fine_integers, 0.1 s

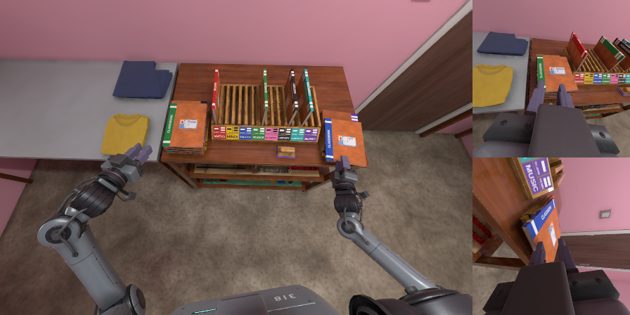R 405 -501 86, 87 -40 -28, 25 -12 96, 28. L 495 273 255, 83 -34 -44, -37 -93 0, 28. Base. Camera 215 -8 789, 36 -5 -93, -14 -99 0
40489,-50149,8592,16247,10375,7784,2780,49538,27257,25537,24566,-4705,15370,2779,0,0,0

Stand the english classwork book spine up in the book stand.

38971,-48513,6443,15177,9673,8296,2780,49524,27287,25524,24571,-4704,15369,2779,-4,12,2
